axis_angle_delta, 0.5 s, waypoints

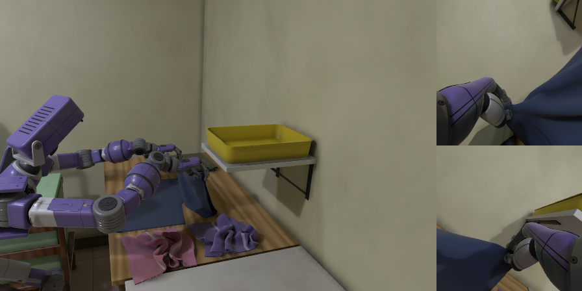R 790 -95 191, 61 -1 -80, 80 0 61, 0, tips 17 47 121, 23 60 126, 4 55 125, -12 50 122. L 796 321 115, 60 0 -80, -80 0 -60, 0, tips 12 -47 120, 20 -60 125, 2 -61 126, -13 -54 122. Base. Camera 355 -1274 731, 37 88 -30, 92 -38 4

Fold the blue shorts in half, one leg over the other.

right position: 3.3 1.3 0.2; rotation: 0.35 -0.93 -0.08 0.3; thumb: 0.5 3.3 -2.1; index: -0.4 -3.0 -1.5; middle: 0.1 -1.2 -0.6; ring: 0.0 0.1 0.0
left position: 2.8 1.2 0.1; rotation: -0.15 -0.22 -0.96 1.0; thumb: 0.9 -3.0 -1.9; index: 0.0 2.5 -1.2; middle: 0.3 1.4 -0.7; ring: 0.0 0.0 -0.1
base: -3.1 0.0 -0.8
